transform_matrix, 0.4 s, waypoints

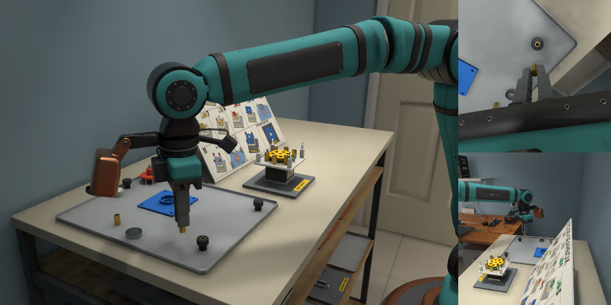R 464 672 69, 0 0 -100, -87 49 0, 10. Base. Camera -6 1088 399, 62 -72 -32, -76 -65 0
matrix: -0.493 -0.870 0.002 0.464 -0.870 0.493 -0.002 0.672 0.001 -0.003 -1.000 0.069; gripper: 0.010
base: 0.000 0.000 0.000

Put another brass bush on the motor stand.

matrix: -0.356 -0.935 0.005 0.466 -0.935 0.356 -0.005 0.518 0.002 -0.006 -1.000 0.127; gripper: 0.000
